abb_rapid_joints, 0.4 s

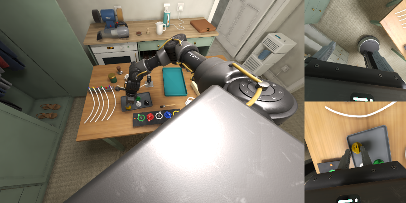R joints 76 30 -111 90 -41 -11 -96, 541 -161 68, 16 29 -94, 88 -48 0, 30. L joints -29 134 21 112 -60 29 140, 449 447 411, 0 0 -100, 0 -100 0, 110. Torso joints 883. Base. Head -38 57. Camera 105 -43 745, 42 -34 -84, -62 -78 0
T_ROB_R: MoveAbsJ [75.7,30.0,-111.5,90.0,-41.4,-10.8,-96.2], vmax, fine, tool0;
T_ROB_R: g_MoveTo 29.9;
T_ROB_L: MoveAbsJ [-28.7,134.3,21.4,112.3,-60.2,28.9,139.8], vmax, fine, tool0;
T_ROB_L: g_MoveTo 110.0;
Set_torso [882.7];
Set_base [0.0,0.0,0.0];
Set_head [-38.4,57.4];

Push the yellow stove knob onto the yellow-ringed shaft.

T_ROB_R: MoveAbsJ [74.6,29.6,-111.2,88.7,-40.2,-11.4,-96.0], vmax, fine, tool0;
T_ROB_L: MoveAbsJ [-28.8,134.4,21.4,112.2,-60.2,29.0,139.7], vmax, fine, tool0;
Set_head [-38.3,57.3];
